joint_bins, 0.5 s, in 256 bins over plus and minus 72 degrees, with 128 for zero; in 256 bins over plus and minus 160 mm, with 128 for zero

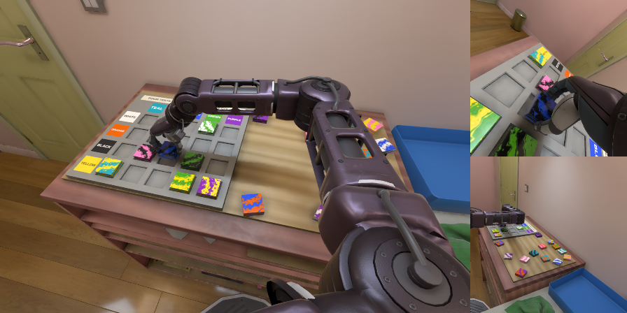R joints 83 43 -89 95 79 -51 10, 557 -87 947, -1 0 -100, 71 70 -1, 47, tips 12 9 104, 20 68 105, 5 68 105, -9 36 47, -18 35 42. Torso joints 663. Base. Head -31 50. Camera 118 -42 1381, 55 -34 -76, -52 -86 0

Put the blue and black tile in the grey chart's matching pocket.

127 126 128 126 128 130 126 100 128 128 128 128 128 128 128 128 128 128 128 128 128 128 128 128 128 128 128 128 128
